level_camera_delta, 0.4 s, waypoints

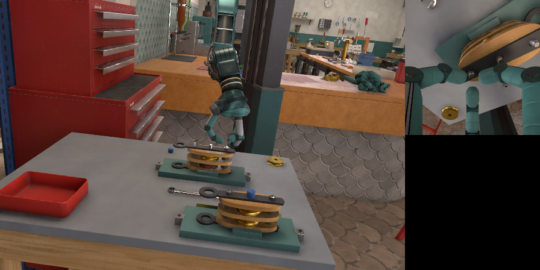R 102 324 874, 0 100 1, -43 -1 90, 19, tips 0 -18 137, 16 9 136, -15 9 136. Base. Camera 1277, 3 33 94, 100 -10 0

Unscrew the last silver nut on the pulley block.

R500514500499499500501t500500500i500500500m500500500 B500500500
